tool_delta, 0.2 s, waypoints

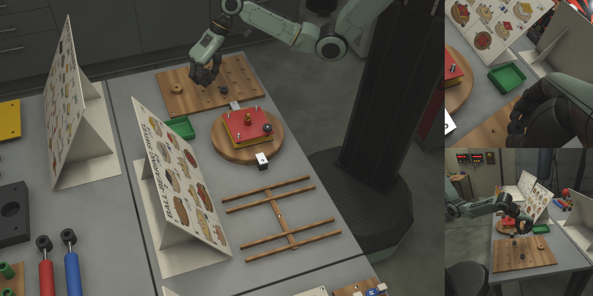R -68 983 1182, -1 100 0, -77 0 -63, 21, tips 20 35 149, 31 75 149, 8 76 150, -13 49 71. Base. Camera 1071, -1 75 66, 100 2 0

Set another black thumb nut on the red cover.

R534509473500501494485t501511497i499495499m499494498r500501498 B500500500
